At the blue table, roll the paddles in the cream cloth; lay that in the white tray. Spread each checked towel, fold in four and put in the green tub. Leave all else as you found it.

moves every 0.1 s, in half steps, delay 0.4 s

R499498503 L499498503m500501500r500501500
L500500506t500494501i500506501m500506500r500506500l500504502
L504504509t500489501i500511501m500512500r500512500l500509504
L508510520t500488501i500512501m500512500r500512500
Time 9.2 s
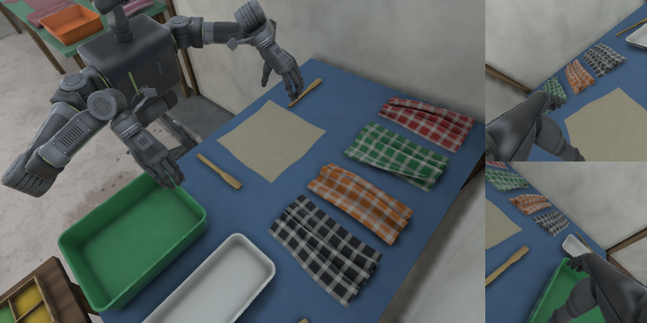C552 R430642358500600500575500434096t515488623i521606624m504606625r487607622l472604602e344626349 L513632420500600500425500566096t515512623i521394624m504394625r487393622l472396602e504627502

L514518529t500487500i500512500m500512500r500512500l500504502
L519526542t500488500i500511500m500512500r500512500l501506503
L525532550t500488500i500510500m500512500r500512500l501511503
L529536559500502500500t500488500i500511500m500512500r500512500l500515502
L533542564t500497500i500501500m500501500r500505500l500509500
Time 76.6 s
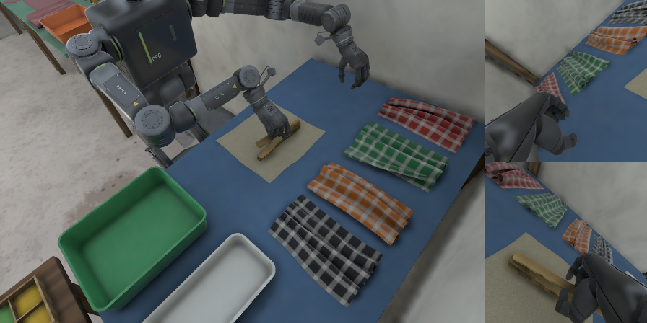C552 R510669408500600500573500432010t518529607i518564607m506545563r490543556l478542550e424623381 L579658456500600500435500576035t515478625i521429626m504428625r488428622l473426609e520620538

R498512501499502498500
R498512501
R498512501
R498512501
R497512499
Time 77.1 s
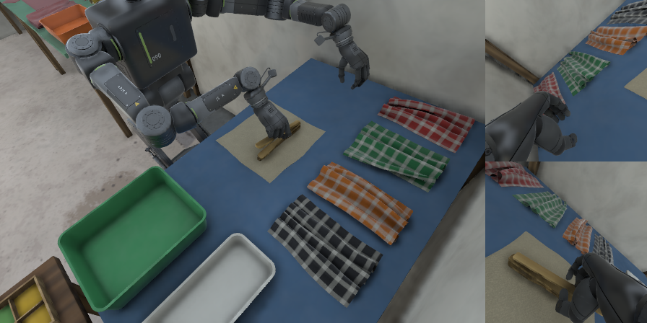C552 R510671408500600500572500431010t518529607i518564607m506545563r490543556l478542550e425625382 L579658456500600500435500576035t515478625i521429626m504428625r488428622l473426609e520620538

R497514499
R497514499
R498514501
R498512501
R498510501
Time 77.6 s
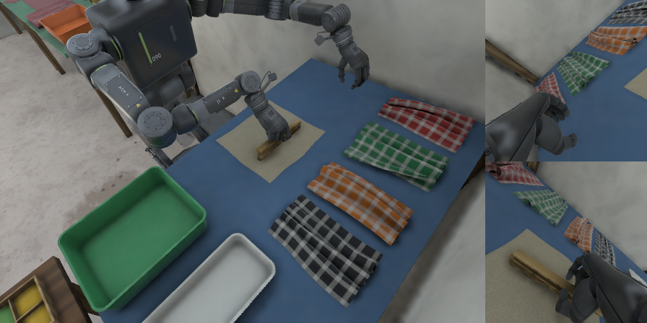C552 R510675408500600500572499431010t518529607i518564607m506545563r490543556l478542550e424626383 L579658456500600500435500576035t515478625i521429626m504428625r488428622l473426609e520620538

R497510499
R496510500
R496510500
hold
hold
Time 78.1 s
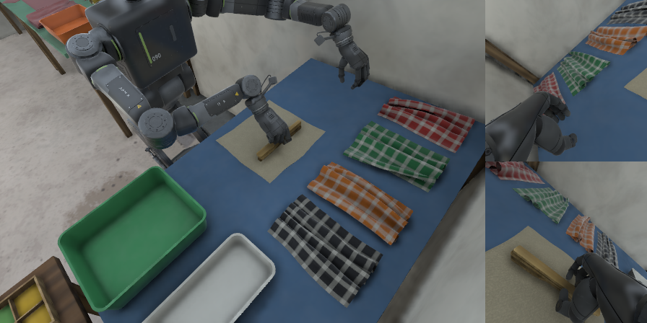C552 R511678408501600500572499431010t518529607i518564607m506545563r490543556l478542550e424628383 L579658456500600500435500576035t515478625i521429626m504428625r488428622l473426609e520620538

hold
hold
hold
hold
R499498498
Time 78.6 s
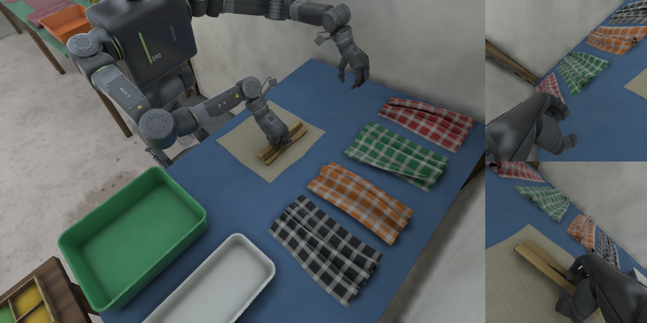C552 R510680408500600500572499431010t518529607i518564607m506545563r490543556l478542550e424629384 L579658455500600500435500576035t515478625i521429626m504428625r488428622l473426609e520620538

R502500495
R504500494
R506500493
R506502493
R504502494
R500502496
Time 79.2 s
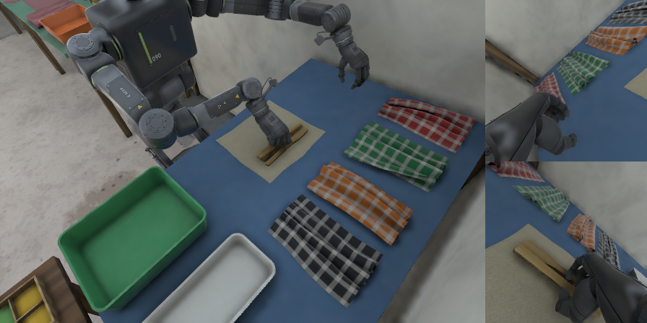C552 R511680407500600500572499430010t518529607i518564608m506545563r490543556l478542550e424628384 L579658456500600500435500576035t515478625i521429626m504428625r488428622l473426609e520620538

hold
hold
hold
Rt499502499i500497499
Rt500500499i500499500
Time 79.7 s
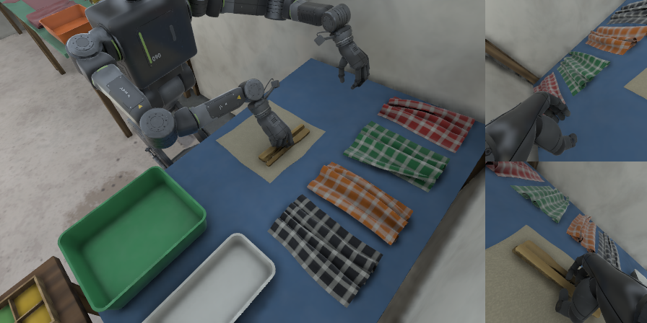C552 R512680406501600500572499431010t518529607i518564608m506545563r490543556l478542550e424628384 L579658456500600500435500576035t515478625i521429626m504428625r488428622l473426609e520620538

Rt500499500i500501500
Rt500498500i500502500
Rt500497501i500503500
Rt500496501i500503500
Rt499496500i499504500m500499504r500499502l500499503
Rm500499506r500498506
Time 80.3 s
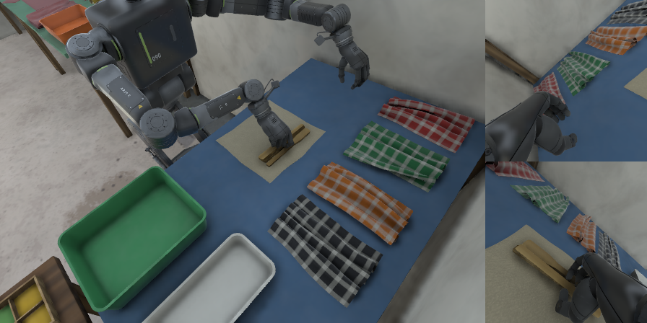C552 R512680406500600500572499431012t518528606i518565608m506545563r490543556l478542550e424628384 L579658456500600500435500576035t515478625i521429626m504428625r488428622l473426609e520620538

Rm500500507r500499505l501498506
Rm500500506l501499503
Rm500500505r500500502
Rr500500502l500500502
Rm500500502r500500502
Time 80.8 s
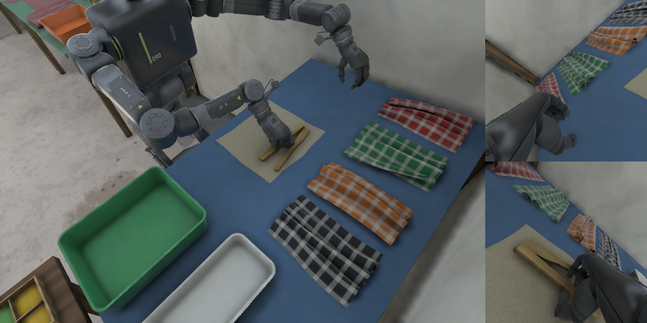C552 R512680406500600500572499431018t517523607i517570608m506544569r490541561l478540554e424629384 L579658456500600500435500576035t515478625i521429626m504428625r488428622l473426609e520620538

Rr500500502
Rr500500502l500500502
hold
Rr500499501l501500501
Rr500499501
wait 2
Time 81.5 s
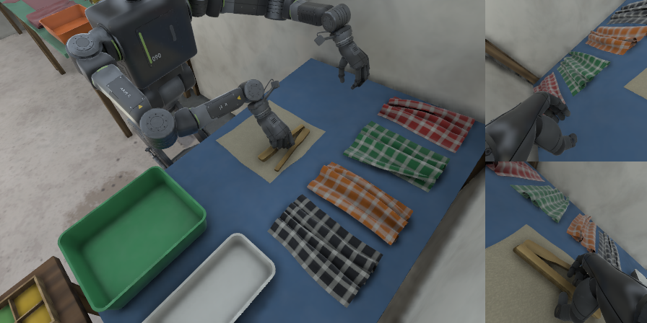C552 R512680406500600500572499431019t517523606i517570608m506544574r490540566l479539559e424629384 L579658456500600500435500576035t515478625i521429626m504428625r488428622l473426609e520620538

R498492501
R498486501
R498478501
R497474499
R497470499e504482494
R497472497
R494472485
R490474472
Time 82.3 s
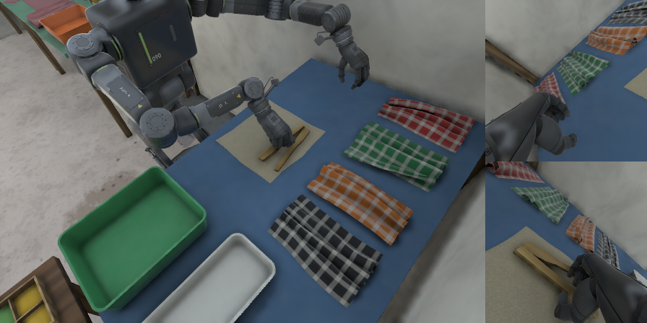C552 R512677406501600500572499431019t517523606i517570608m506544574r490540566l479539559e425627384 L579658456500600500435500576035t515478625i521429626m504428625r488428622l473426609e520620538

R485472448
R481474432
R479474422500502500500
R480478426e468480465
R483482438
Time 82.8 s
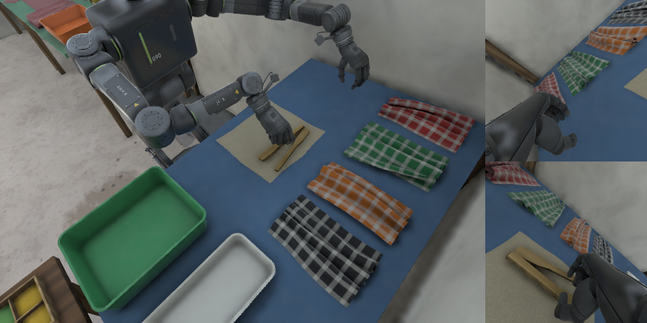C552 R511671402501600500572499431019t517523606i517570608m506544574r490540566l479539559e423624380 L579658456500600500435500576035t515478625i521429626m504428625r488428622l473426609e520620538

R486486456
R491492478
hold
hold
hold
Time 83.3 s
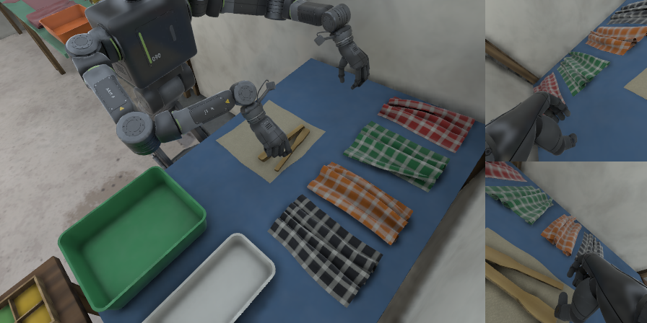C552 R507667385500600500571499430019t517523606i517570608m506544574r490540566l479539559e415620372 L579658455500600500435500576035t515478625i521429626m504428625r488428622l473426609e520620538

Rt500500501i500501502m500500501
Rt500495508i499508510m500501511r500500503l500499501
Rt502482516i501521516m498511532r499501525l501497514
R498498501t499473515i503528513m498541546r497526550l499509538
Rt500472507i504521505m498554537r497556549l495542546
Rt498482500i504509500m500543515r499556527l491561527
Rt498492499i502505499m501522501r500535505l493551503
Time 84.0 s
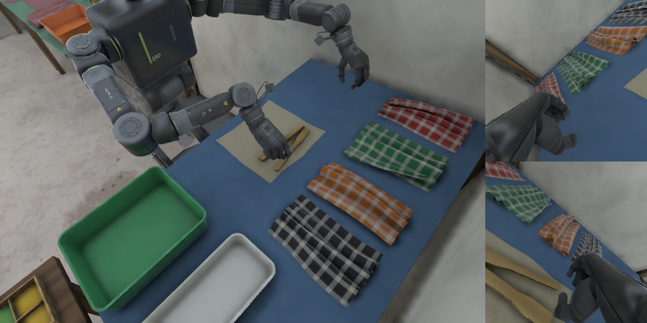C552 R507666384500600499571499430025t517520612i516576616m506544582r490540569l479538561e414620372 L579658456500600500435500576035t515478625i521429626m504428625r488428622l473426609e520620538

Ri501504499m500512499r500518498l499522495
Rr500510498l501508497
Rl501504498
Rl500504498
R499498503
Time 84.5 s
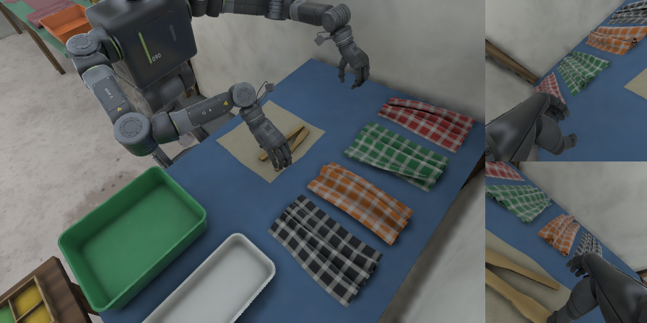C552 R507666384500600499571499430096t516488623i521605625m504601625r488599623l471598606e415620372 L579658456500600500435500576035t515478625i521429626m504428625r488428622l473426609e520620538

R502498510
R508500520503500501500
R515502535503502501500
R521504545503502503500
R525504555
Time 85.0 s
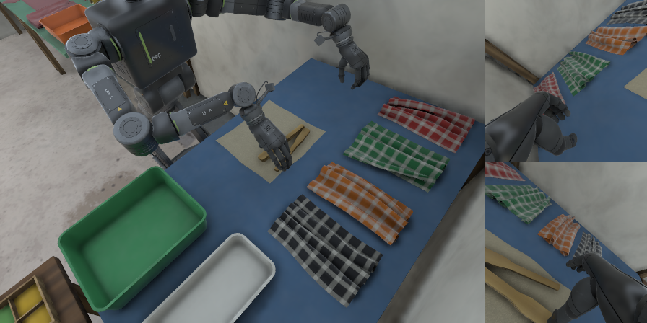C552 R507666385500600499571499430096t515488623i521604625m504606625r488607621l472604602e415620372 L579658456500600500435500576035t515478625i521429626m504428625r488428622l473426609e520620538

R526506558502502504500
R526508558
R523508551503502501500e537500537
R518508538
R511508526
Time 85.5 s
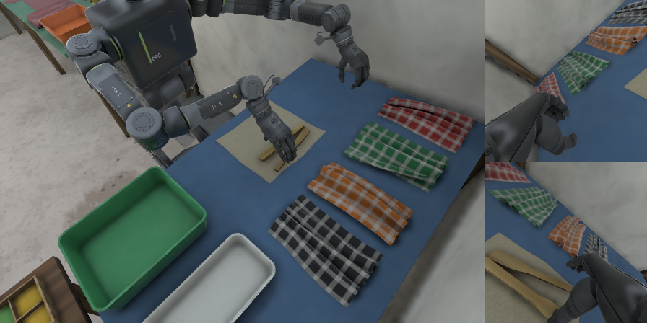C552 R513668396498600502571502429096t515488623i521604625m504606625r488607621l472604602e423621379 L579658456500600500435500576035t515478625i521429626m504428625r488428622l473426609e520620538

R504512516
R500516506
R501520502
R498524501
R498524501
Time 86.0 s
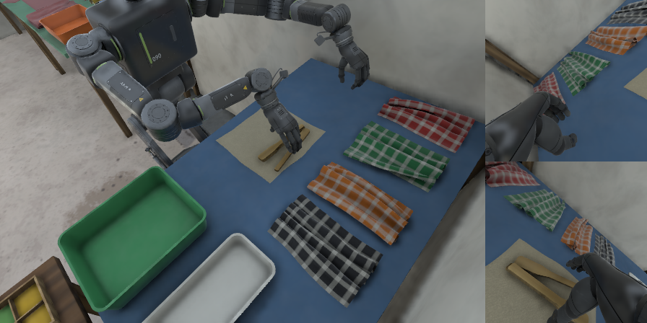C552 R517671405498600503570504429096t515488623i521604625m504606625r488607621l472604602e429622386 L579658456500600500435500576035t515478625i521429626m504428625r488428622l473426609e520620538

R498522501
R498516501
R498510501
R498502501500500500500
hold
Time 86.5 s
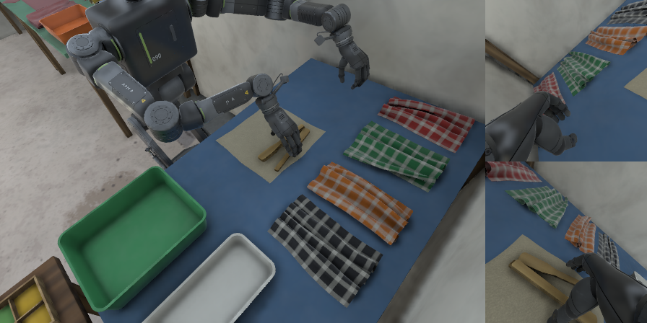C552 R518676405498600503570504428096t515488623i521604625m504606625r488607621l472604602e429625387 L579658456500600500435500576035t515478625i521429626m504428625r488428622l473426609e520620538

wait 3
R496498502
R493500503
R490500506
R488500507
R489498509
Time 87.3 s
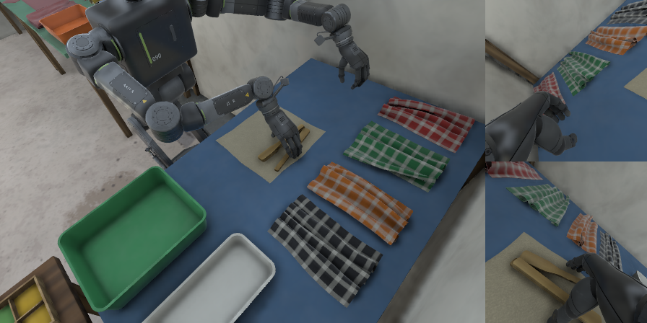C552 R518678406497600503570504429096t515488623i521604625m504606625r488607621l472604602e429626388 L579658456500600500435500576035t515478625i521429626m504428625r488428622l473426609e520620538

R489498509
R489498509
R487498510
R485498511
R486498512
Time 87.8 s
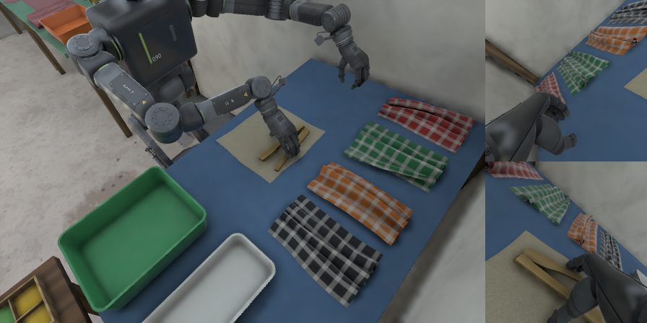C552 R516678407498600503570504429096t515488623i521604625m504606625r488607621l472604602e428627387 L579658456500600500435500576035t515478625i521429626m504428625r488428622l473426609e520620538

R486498512e499496498
R485498511
R485496511
R485498511
R488498512
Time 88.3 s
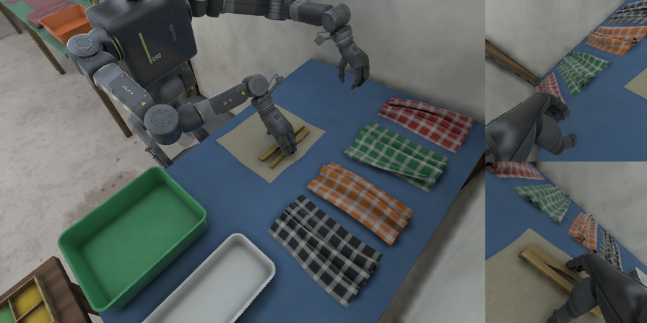C552 R513678410497600503570504429096t515488623i521604625m504606625r488607621l472604602e427627387 L579658456500600500435500576035t515478625i521429626m504428625r488428622l473426609e520620538

R488498512
R489498509i500502499
R489498509
R490498506i500503499
R492498506
